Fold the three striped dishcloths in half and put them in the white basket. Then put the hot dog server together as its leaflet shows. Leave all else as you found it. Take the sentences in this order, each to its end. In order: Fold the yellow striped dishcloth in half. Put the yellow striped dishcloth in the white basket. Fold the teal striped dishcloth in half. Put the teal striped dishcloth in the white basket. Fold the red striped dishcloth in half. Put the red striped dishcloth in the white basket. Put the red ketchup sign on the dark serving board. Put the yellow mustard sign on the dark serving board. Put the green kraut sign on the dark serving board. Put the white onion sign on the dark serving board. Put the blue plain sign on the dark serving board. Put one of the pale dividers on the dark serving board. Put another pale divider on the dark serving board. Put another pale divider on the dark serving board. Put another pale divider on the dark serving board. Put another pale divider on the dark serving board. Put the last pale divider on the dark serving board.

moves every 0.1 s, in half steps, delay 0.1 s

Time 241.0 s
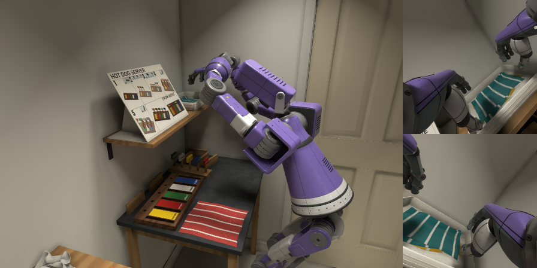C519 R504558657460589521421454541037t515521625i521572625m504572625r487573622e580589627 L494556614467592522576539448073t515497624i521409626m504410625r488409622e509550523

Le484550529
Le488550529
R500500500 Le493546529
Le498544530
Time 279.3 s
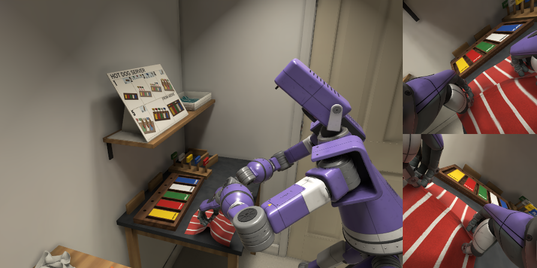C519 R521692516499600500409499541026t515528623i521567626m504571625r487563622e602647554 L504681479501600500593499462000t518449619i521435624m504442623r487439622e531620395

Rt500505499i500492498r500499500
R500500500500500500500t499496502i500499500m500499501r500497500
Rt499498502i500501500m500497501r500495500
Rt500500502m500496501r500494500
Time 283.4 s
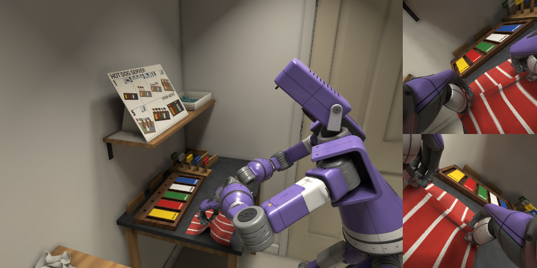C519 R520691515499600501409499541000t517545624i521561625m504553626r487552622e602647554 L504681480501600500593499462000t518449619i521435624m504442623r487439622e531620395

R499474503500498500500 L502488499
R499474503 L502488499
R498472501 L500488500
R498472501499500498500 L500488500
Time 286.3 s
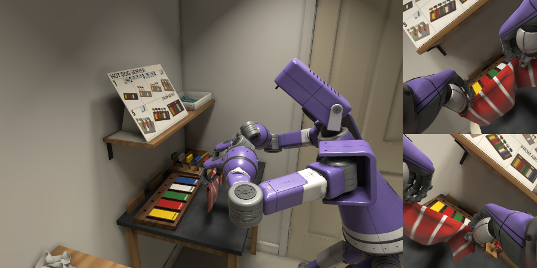C519 R518631524486599506408484537000t517546624i521561625m504553626r487552622e591624563 L506632487485599506591516462000t518449619i521435624m504442623r487439622e525602400

R501432532502496510500 L506430528504500509500e488466532
R501434532502496510500 L506432528504500509500e490462531
R501434530504498509500 L507434530504502509500
R501434530504498509500 L505434531503502507500
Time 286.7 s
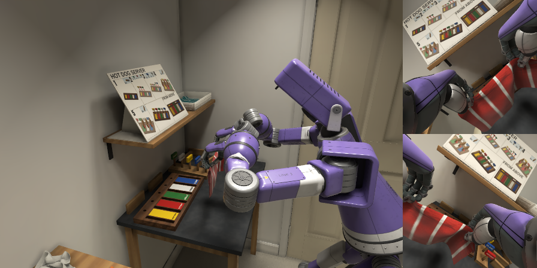C519 R518616531478597508409476534000t517546624i521561625m504553626r487552622e591617567 L507616493478597509589524462000t518449619i521435624m504442623r487439622e523594408

R501436532503496507500 L505438531503500507500
R500436535503496507500 L506436532504500509500
R501436537502498510500e511466519 L508436533504502509500
R503438536502498510500 L507438534503502507500
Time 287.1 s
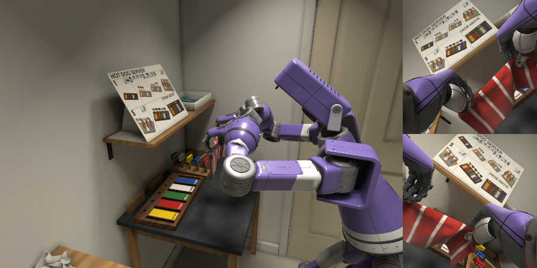C519 R518602539472595510410470531000t517546624i521561625m504553626r487552622e593611571 L508602500473595512588530462000t518449619i521435624m504442623r487439622e522587416

R502436539503496507500 L507436536503502507500e503460540
R501438537503496507500 L507438536504500509500e505460541
R500436539502496510500 L506438539504500509500e507458541
R501438541502496510500 L505440541503500507500
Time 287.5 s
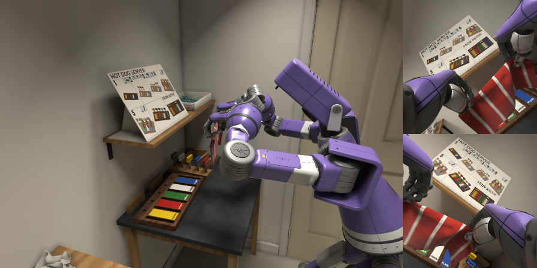C519 R519590546466594511411465528000t517546624i521561625m504553626r487552622e595605573 L509590507468594514586535462000t518449619i521435624m504442623r487439622e522581423

R501442541501498508500 L505442540503502507500
R499440542501498508500 L505438540504502509500
R497442541503496507500 L505440540503500507500
R497440543503496507500 L505442541503500507500
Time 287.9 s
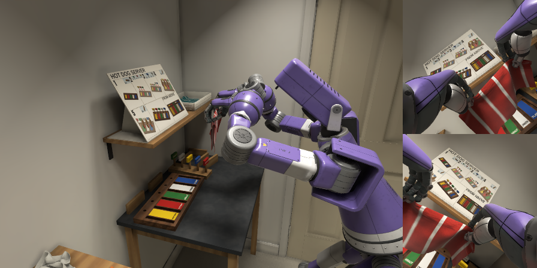C519 R518575556460591511413458525000t517546624i521561625m504553626r487552622e597598576 L510575517462591516583541463000t518449619i521435624m504442623r487439622e526571434

R496442546501498508500 L504442542503502507500
R495442546501498508500 L502440543503502507500e523462536
R494442545503498507500 L500442544503500507500e529450531
R494444545503498507500 L501444546503500507500e533448529
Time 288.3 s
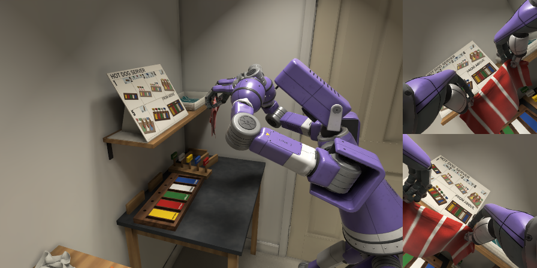C519 R517563566455589512414454522000t517546624i521561625m504553626r487552622e597592576 L511563527458589518581546463000t518449619i521435624m504442623r487439622e531562443

R493450543501498506500 L501450541505500506500e528462529
R494460536500498504500 L500462533
R494472525502498504500 L497472523502500504500
R496480515 L498480516
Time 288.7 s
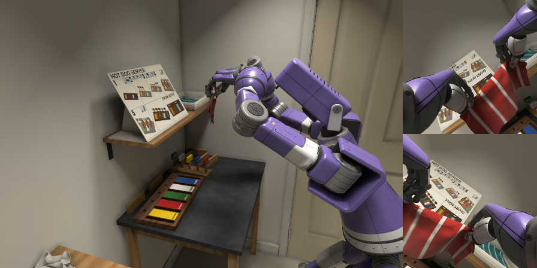C519 R516554573452587511415451521000t517546624i521561625m504553626r487552622e597587576 L511554534456587520580549464000t518449619i521435624m504442623r487439622e535557448

R499490507 L500490509
hold
L500500500501502502500
hold
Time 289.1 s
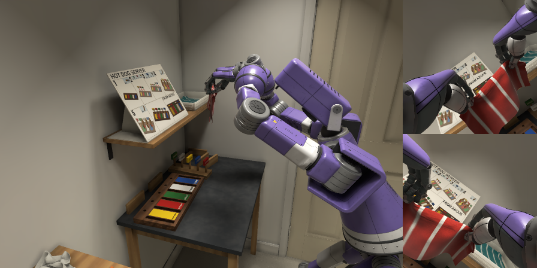C519 R515552575452587512416450520000t517546624i521561625m504553626r487552622e597585576 L510552536455587520579550464000t518449619i521435624m504442623r487439622e537556450

L500500500500500500500
L500500500
hold
hold
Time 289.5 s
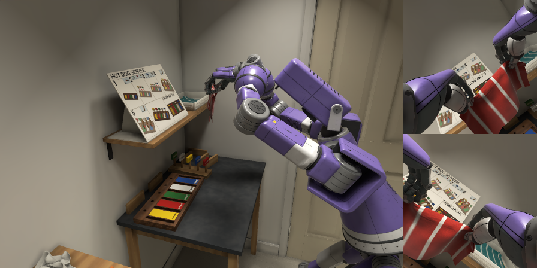C519 R515552575452587512416450521000t517546624i521561625m504553626r487552622e597586576 L510552536455587520579550464000t518449619i521435624m504442623r487439622e537556450

hold
hold
hold
Re485510491
